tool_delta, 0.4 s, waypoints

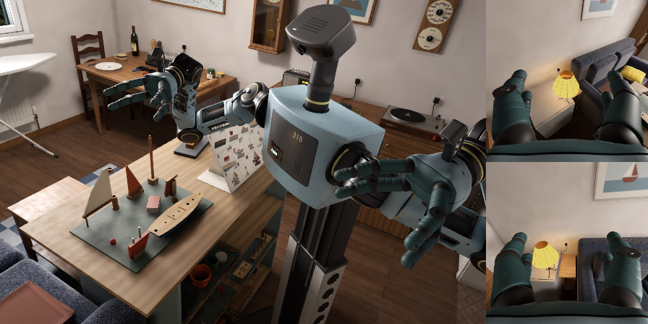R -221 322 716, -42 12 -90, -90 6 43, 112, tips 19 -66 131, 19 66 131, -19 66 131, -19 -66 131. L 196 279 336, -87 33 -38, -41 -3 91, 112, tips 19 66 131, 19 -66 131, -19 -66 131, -19 66 131. Base. Camera 924, 5 54 84, 100 -8 0

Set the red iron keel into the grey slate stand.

R500501501t500500500r500500500 L500500501 B515507499
